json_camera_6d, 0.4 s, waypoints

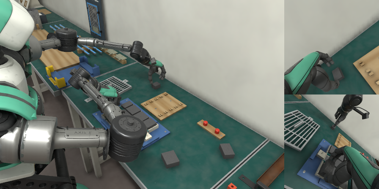R -145 54 969, 3 81 59, 79 -38 49, 45, tips 15 15 124, 23 75 125, 6 75 125, -10 43 55, -22 41 51. L 75 -80 1177, 4 81 58, -81 36 -45, 51, tips 15 -14 124, 24 -80 125, 6 -80 125, -10 -40 66, -22 -39 60. Base. Camera 670, -2 -82 -58
{"right": {"position": [-0.145, 0.054, 0.969], "rotation": [-0.615, -0.449, 0.649, 0.788, -0.377, 0.487], "gripper": 0.045, "thumb": [0.015, 0.015, 0.124], "index": [0.023, 0.075, 0.125], "middle": [0.006, 0.075, 0.125], "ring": [-0.010, 0.043, 0.055], "little": [-0.022, 0.041, 0.051]}, "left": {"position": [0.075, -0.080, 1.177], "rotation": [0.582, 0.458, -0.672, -0.812, 0.365, -0.455], "gripper": 0.051, "thumb": [0.015, -0.014, 0.124], "index": [0.024, -0.080, 0.125], "middle": [0.006, -0.080, 0.125], "ring": [-0.010, -0.040, 0.066], "little": [-0.022, -0.039, 0.060]}, "base": [0.000, 0.000, 0.000]}

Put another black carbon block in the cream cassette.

{"right": {"position": [-0.145, 0.059, 0.973], "rotation": [-0.622, -0.445, 0.644, 0.783, -0.380, 0.493], "gripper": 0.030, "thumb": [0.016, 0.027, 0.123], "index": [0.023, 0.069, 0.124], "middle": [0.006, 0.070, 0.123], "ring": [-0.010, 0.044, 0.055], "little": [-0.021, 0.041, 0.051]}, "left": {"position": [0.076, -0.073, 1.183], "rotation": [0.582, 0.458, -0.672, -0.812, 0.365, -0.455], "gripper": 0.052, "thumb": [0.015, -0.014, 0.125], "index": [0.024, -0.081, 0.125], "middle": [0.006, -0.080, 0.125], "ring": [-0.010, -0.041, 0.066], "little": [-0.022, -0.039, 0.060]}, "base": [0.000, 0.000, 0.000]}
